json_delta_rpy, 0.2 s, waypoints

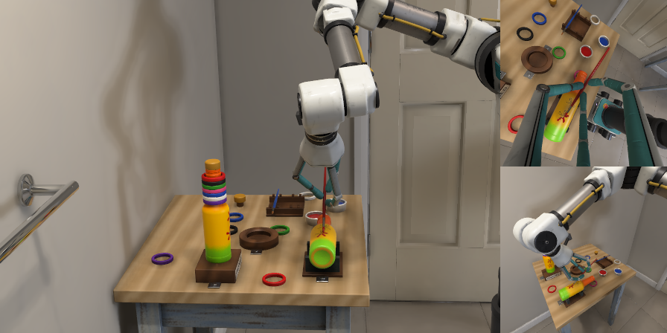R 440 32 129, 2 -59 -81, -100 -4 0, 15, tips 0 -6 199, 16 8 199, -16 8 199. Camera 337 1419 636, 17 -94 -30, -98 -17 -5

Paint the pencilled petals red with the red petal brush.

{"arm": {"position": {"x": 0.6, "y": 0.3, "z": 2.6}, "grip": 0.00, "thumb": {"thumb_x": 0.0, "thumb_y": 11.4, "thumb_z": -3.7}, "index": {"index_x": -0.3, "index_y": -7.8, "index_z": -1.3}, "middle": {"middle_x": 0.2, "middle_y": -7.1, "middle_z": -1.1}}}
